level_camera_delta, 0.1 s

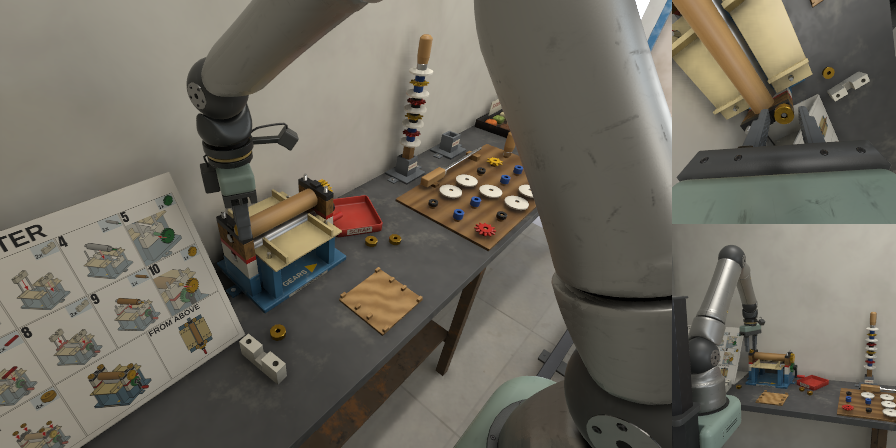R -147 393 495, 0 100 0, 35 0 -94, 39. Base. Camera 569, 1 62 78, 100 -2 0

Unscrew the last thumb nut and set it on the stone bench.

R500500500500500500461 B500500500
